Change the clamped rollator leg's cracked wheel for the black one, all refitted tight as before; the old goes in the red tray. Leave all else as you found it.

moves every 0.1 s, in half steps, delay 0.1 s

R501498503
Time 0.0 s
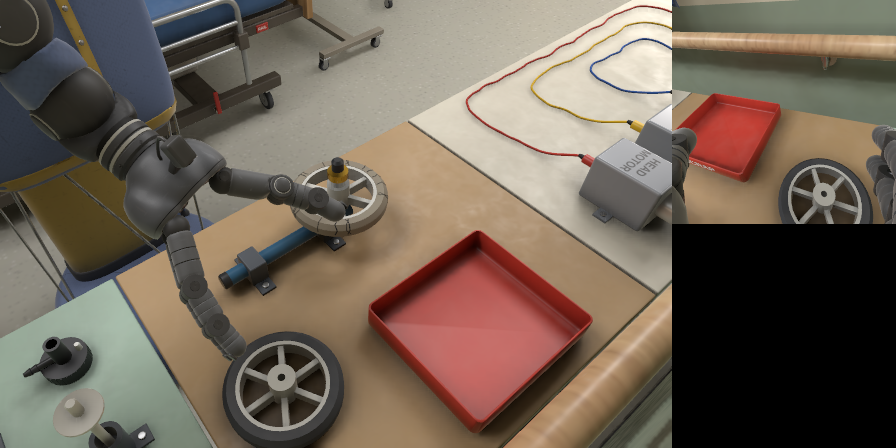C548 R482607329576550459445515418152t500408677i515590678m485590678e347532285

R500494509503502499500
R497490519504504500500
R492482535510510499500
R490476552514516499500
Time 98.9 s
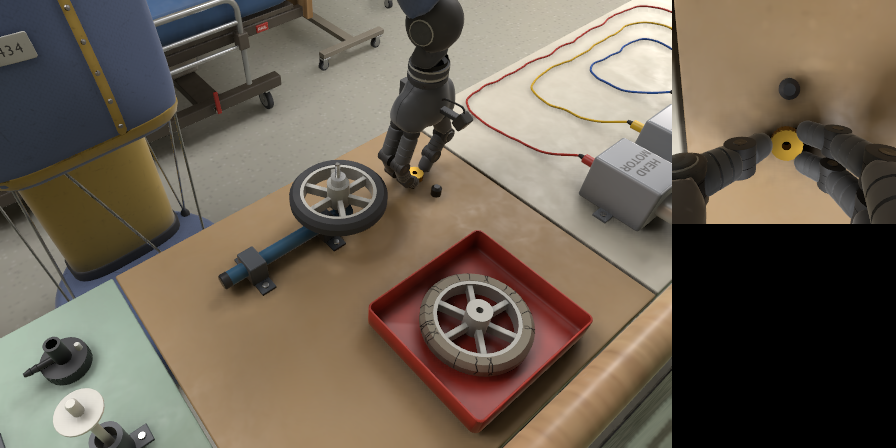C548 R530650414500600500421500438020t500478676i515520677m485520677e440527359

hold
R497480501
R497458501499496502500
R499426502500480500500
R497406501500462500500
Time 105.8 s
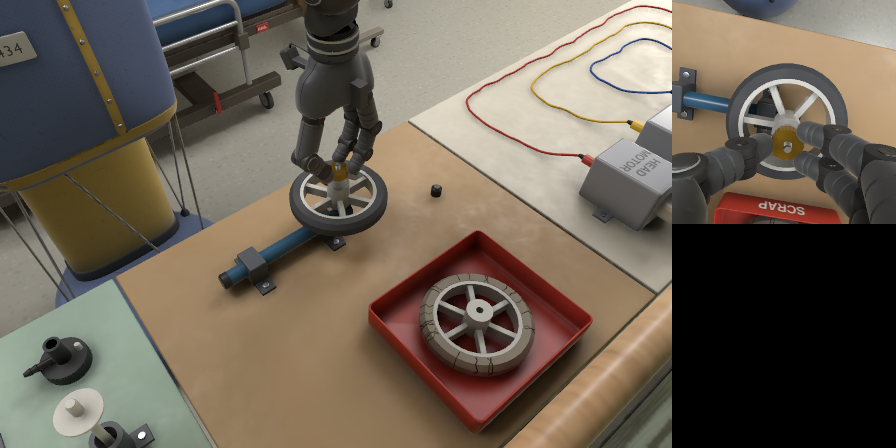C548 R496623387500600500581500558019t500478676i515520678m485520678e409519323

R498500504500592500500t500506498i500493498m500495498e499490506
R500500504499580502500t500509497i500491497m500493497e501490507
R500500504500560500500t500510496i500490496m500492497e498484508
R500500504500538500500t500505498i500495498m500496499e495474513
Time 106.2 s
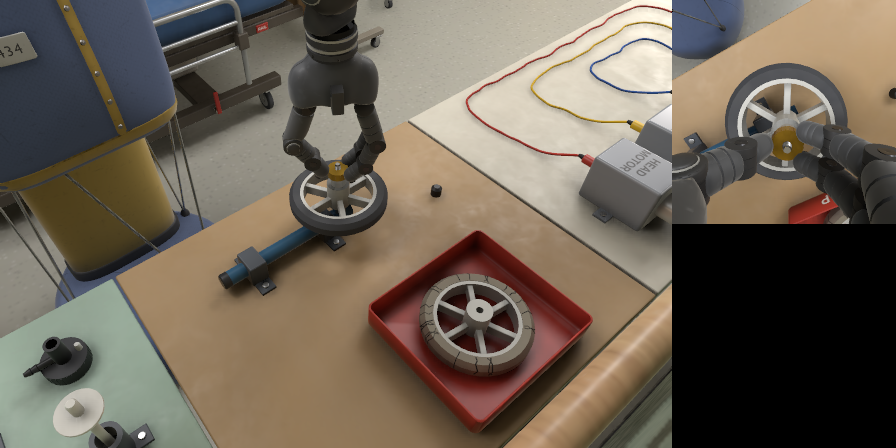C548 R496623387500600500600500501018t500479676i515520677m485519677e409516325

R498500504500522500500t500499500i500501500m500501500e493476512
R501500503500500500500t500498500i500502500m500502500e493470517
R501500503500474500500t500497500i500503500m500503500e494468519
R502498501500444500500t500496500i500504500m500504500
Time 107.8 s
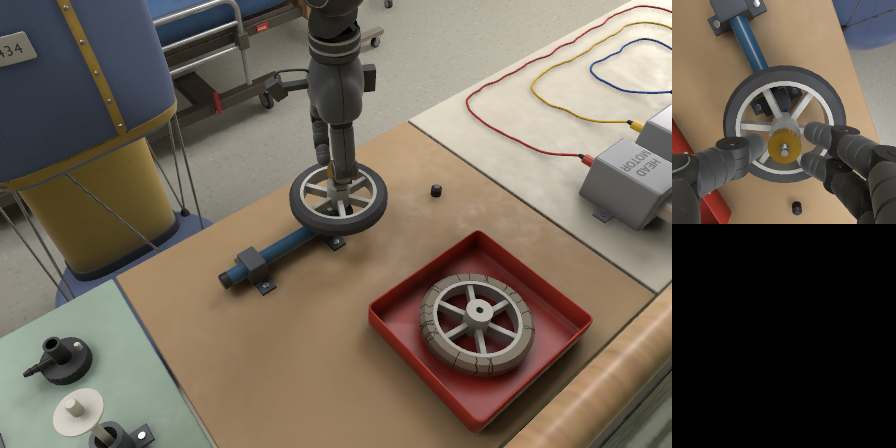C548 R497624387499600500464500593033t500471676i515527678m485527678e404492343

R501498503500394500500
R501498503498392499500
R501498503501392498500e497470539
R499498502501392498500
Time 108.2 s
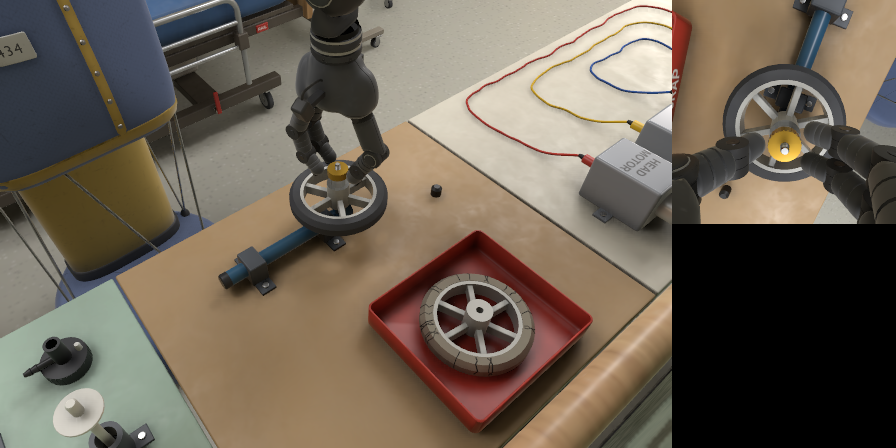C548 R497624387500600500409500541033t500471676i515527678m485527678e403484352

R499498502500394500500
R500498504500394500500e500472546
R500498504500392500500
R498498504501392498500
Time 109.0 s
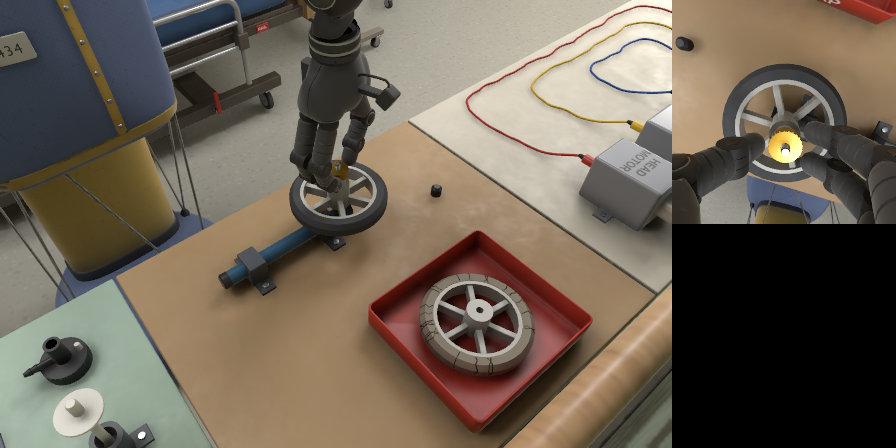C548 R497624388500600500459500409033t500471676i515527678m485527678e402472373

R499500502500404500500e504484550
R499498502500414500500t500502500i500498500m500498500e503490531
R498496504500430500500t500504500i500496500m500496500e503502499
R499498502501452498500e500510475
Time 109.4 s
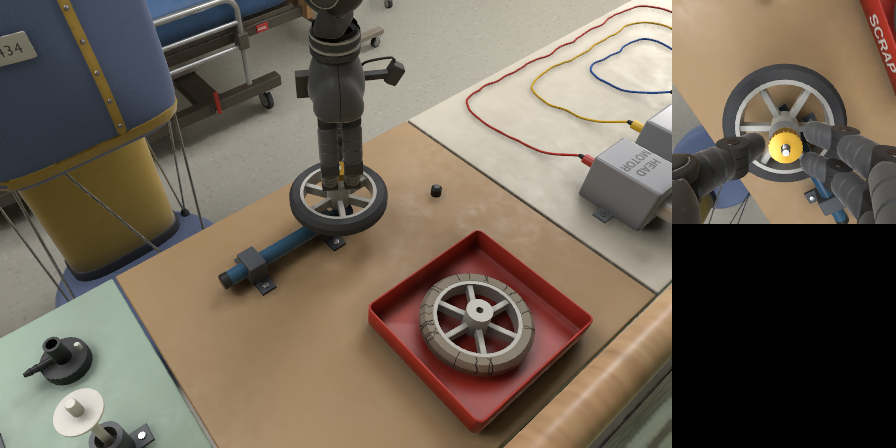C548 R497624388500600499524500403031t500472676i515526678m485526678e402470379

R498500499501472498500t500504500i500496500m500496500e501510473
R499498502500484500500t500504500i500496500m500496500e504510477
Rt500502500i500499500m500499500
R499498502500498500500t500506498i500496499m500496499
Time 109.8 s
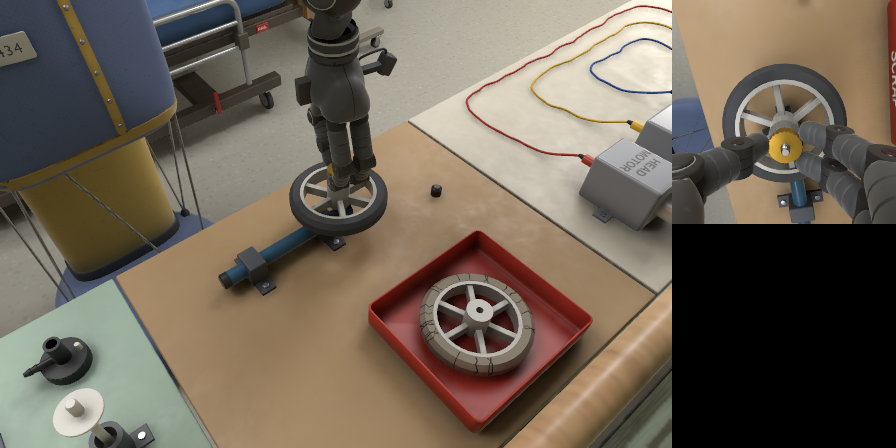C548 R497624388500600500543500410023t500476676i515521678m485521678e402471375

Rt500510496i500493497m500493497
Rt500510496m500492497
Rt500510497i500494498m500493498
Rt500509497i500495499
R501498503500508500500t500511496i500493498m500492498e504510484
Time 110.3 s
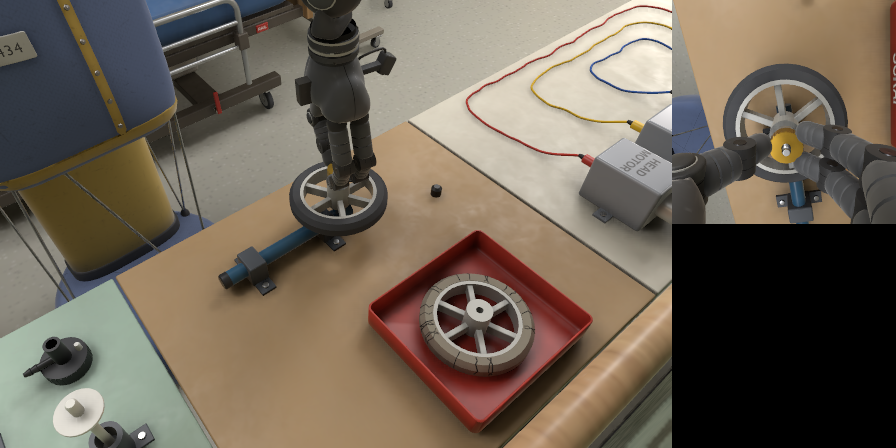C548 R497624388500600500543500410020t500478676i515520677m485520677e402471375

R501498503500528500500t500512496i500492498e505516466
R500498500500554500500t500513495i500491497m500490497
R502498501500582500500t500512496i500492498m500491497
R502498501499600502500t500514495i500491497m500490497
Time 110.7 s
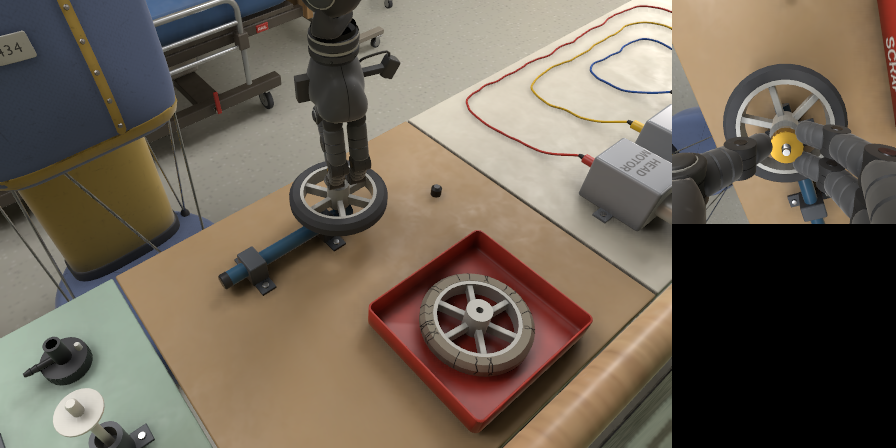C548 R497624388500600500517500402019t500478676i515519677m485519677e402474367

R502498501499606502500t500516494i500490497m500489497
R502498501500608500500t500518493i500488496m500488496
R500498500498608499500e505534453
R500498500499608502500
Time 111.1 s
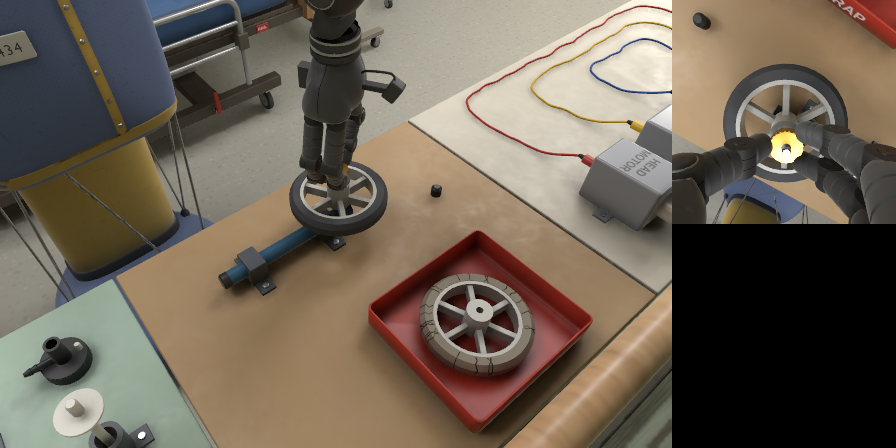C548 R497624388500600500444500417018t500478676i515519677m485519677e402481356

R500498500499608502500i500489496e509534459
R500500500500608500500
R497500501498608499500t500516494i500490497m500489496
R497498501499608502500m500490496e508538461
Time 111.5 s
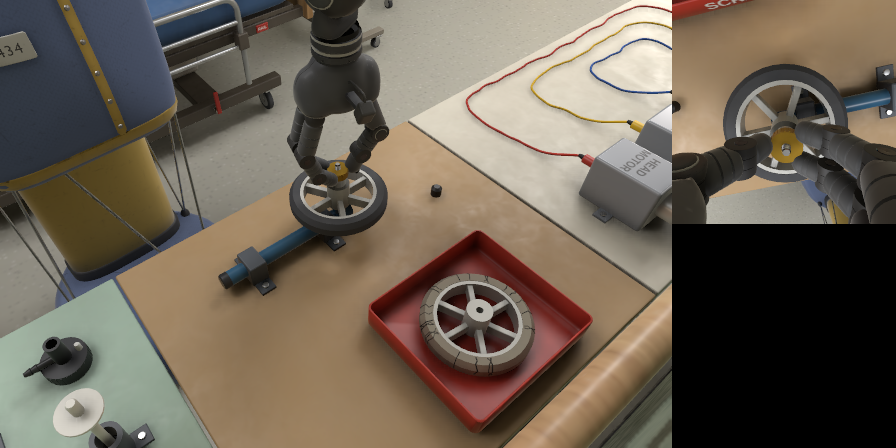C548 R497624388500600500402500481018t500478676i515519677m485519677e403488346

R497500501499606502500
R497500501499604502500t500515494i500491496
R497500501500604500500i500491497m500491497e509536466
R497500501500604500500
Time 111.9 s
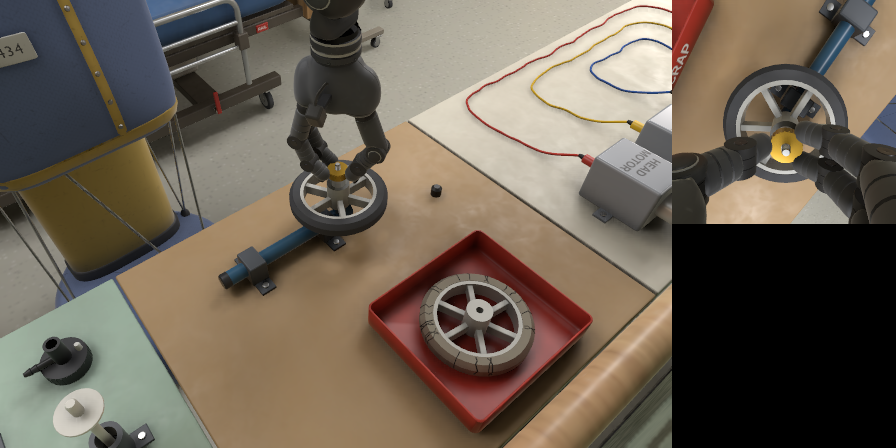C548 R497624387500600500416500555018t500478676i515519677m485519677e405496339

R496500503499602502500t500516494i500490496m500489496
R496500503499602502500e510538474
R498500504499602502500
R498500504500602500500
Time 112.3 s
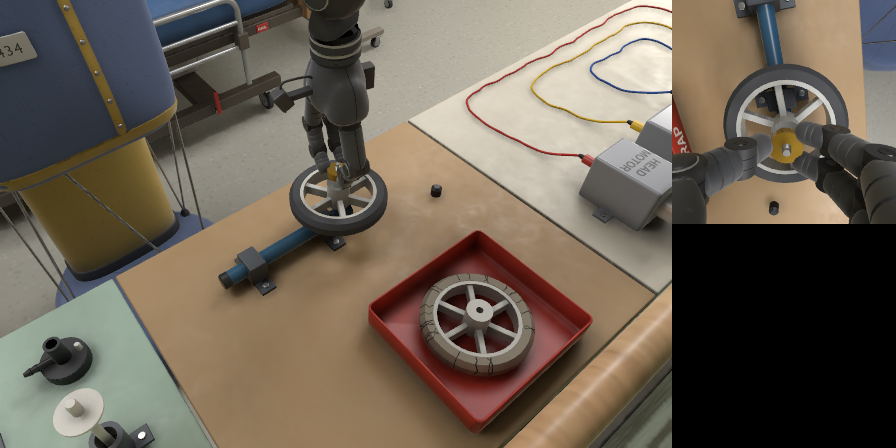C548 R497624387500600500476500597018t500479676i515519677m485519677e406503333

R498500504500602500500e508534477
R498500504499604502500t500517493i500488496m500488495
R497500505499604502500
R499500506500602500500e511536481
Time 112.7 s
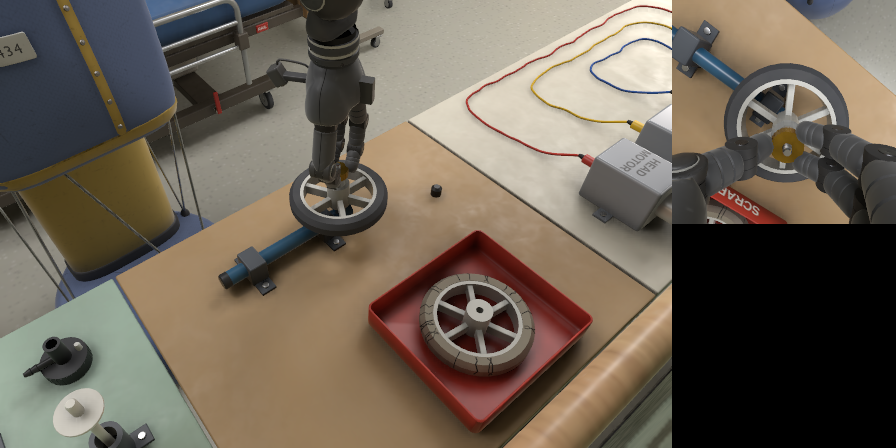C548 R497624387500600500548500587018t500479676i515519677m485519677e407510328

R500500504500602500500
R500500504499604502500
R500500504499604502500e511534488
R502500505500588500500e505514496
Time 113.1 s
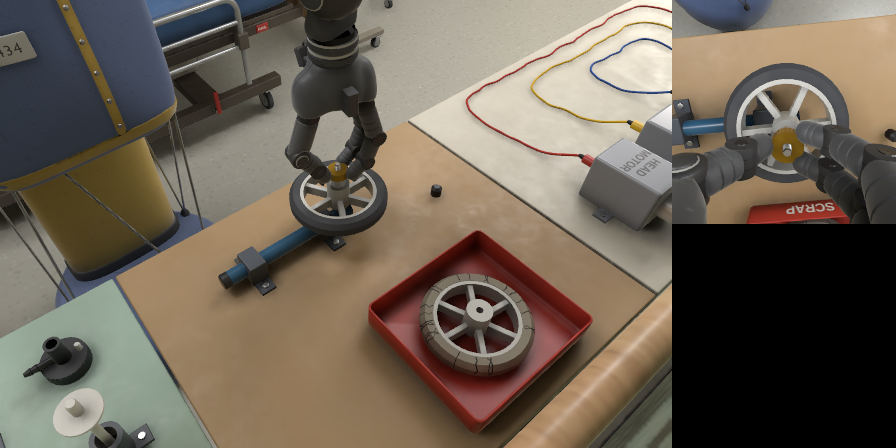C548 R496624387500600500595500531018t500479676i515519677m485519677e409517324

R502500505500564500500e499490506
R501500503500540500500t500509497i500494498m500494498e497476514
R501500503498522499500t500501500i500500501m500500501e497476514
R501500503498500499500t500499500i500501500m500501500e495470518
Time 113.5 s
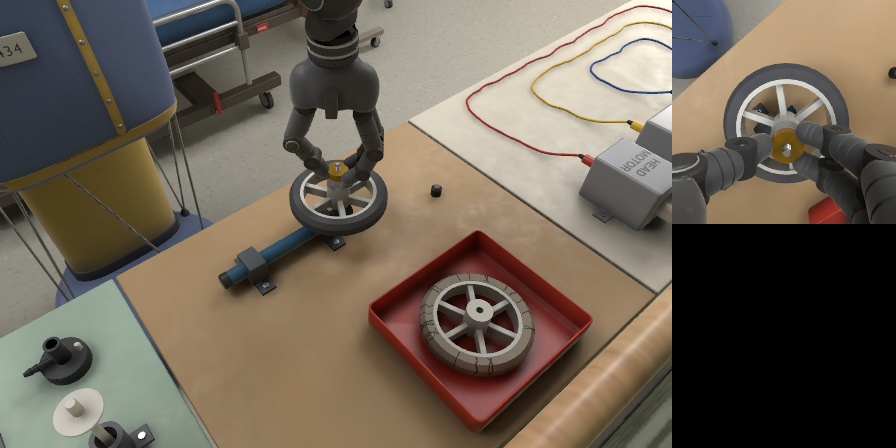C548 R496624387500600500599500489019t500478676i515520677m485519677e408513327

R501500503500474500500t500498500i500503500m500502500e494468519
R501498503500444500500t500497499i500504499m500504499
R501498503500418500500t500497500e495474518
R502496501500404500500t500498500i500502500
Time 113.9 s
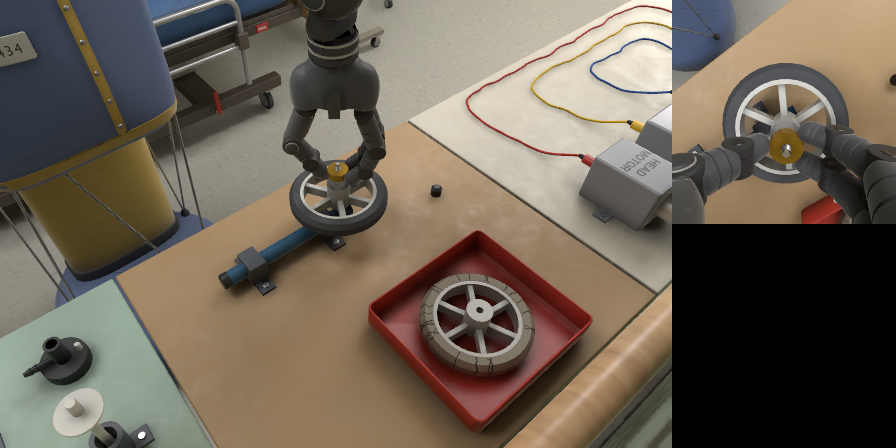C548 R496625387500600500599500515025t500475676i515523677m485523677e407506331

R499498502500406500500m500501500e494472519
R501498503500410500500t500499500i500502501m500502501e497484510
R499498502500408500500t500498500m500502501
R502498501500402500500m500502501
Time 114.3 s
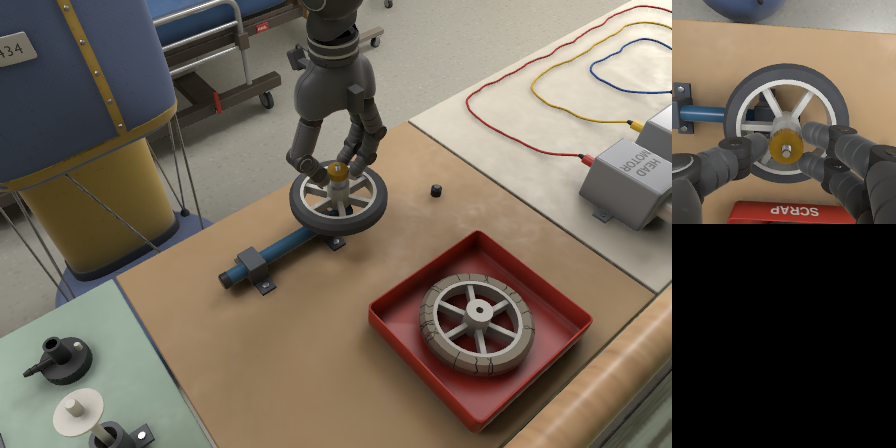C548 R496625387500600500567500574029t500473676i515525677m485525677e406501334

R502498501500398500500e494472524
R501498503500398500500i500501500
R501496503500398500500m500501500e495468529
R501496503500396500500
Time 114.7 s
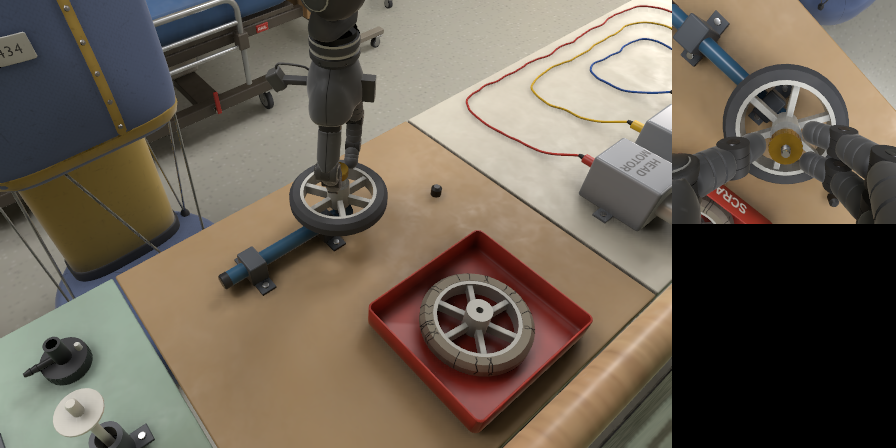C548 R497625387500600500501500600032t500472676i515526678m485526678e405495340

R501498503501396498500e495466534
R501498503501396498500
R501496503500394500500
R501498503500392500500e498470542
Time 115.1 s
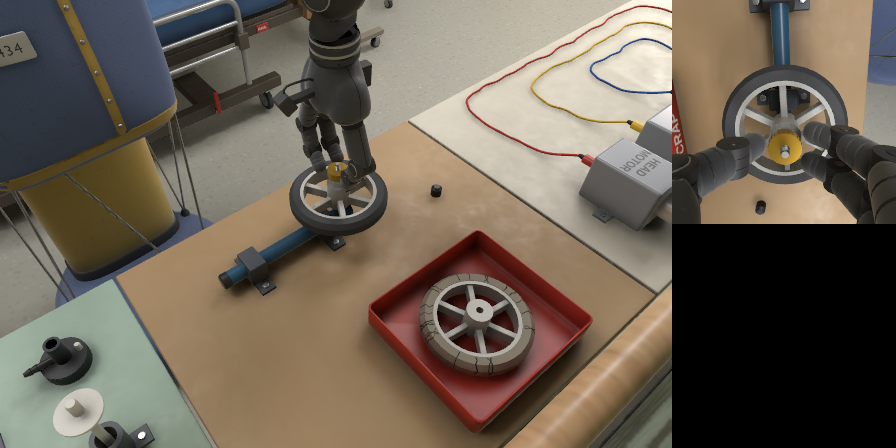C548 R497625387500600500432500573032t500472676i515527678m485527678e404487347

R503498504500390500500
R500496504501392498500e497468544
R500498504501392498500
R498498504500394500500
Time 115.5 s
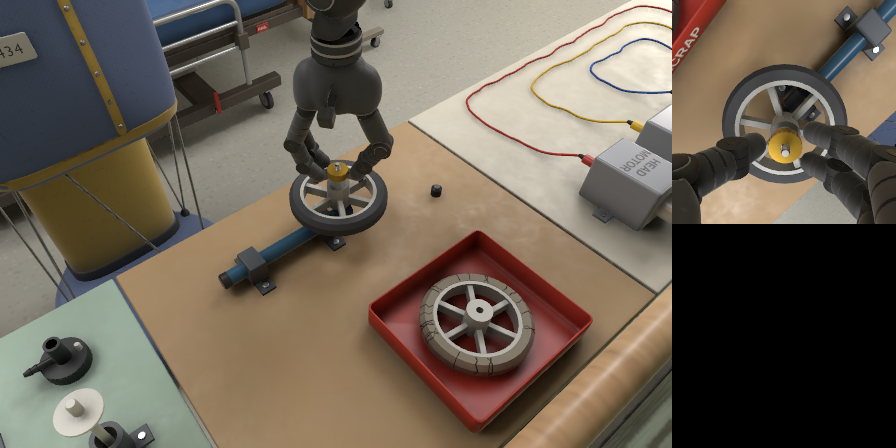C548 R497624387500600500400500503032t500472676i515527678m485527678e403480357

R499498502500392500500e499474547
R500498504500392500500
R500496504501392498500e499476552
R499496502501392498500
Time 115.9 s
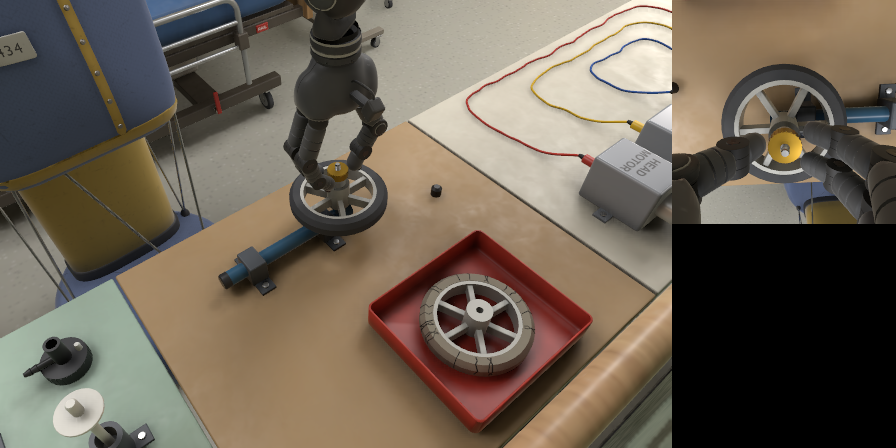C548 R497625388499600500427499432032t500472676i515527678m485527678e402474368

R497498501500392500500
R499498502500398500500e503482552
R499498502500404500500
R499496502501412498500t500502500i500497500m500497500e503494524
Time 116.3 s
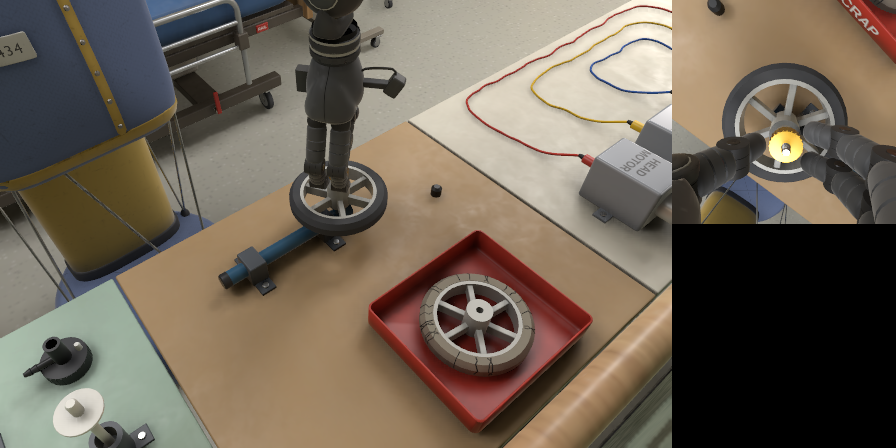C548 R497625388500600500494500400032t500472676i515527678m485527678e402470380

R499498502500430500500t500504500i500496500m500496500e502502496
R497498501500452500500i500496500m500496500e503508479
R499500502500470500500t500504500i500496500m500496500e503510474
R499498502500484500500t500500501i500499500m500499500
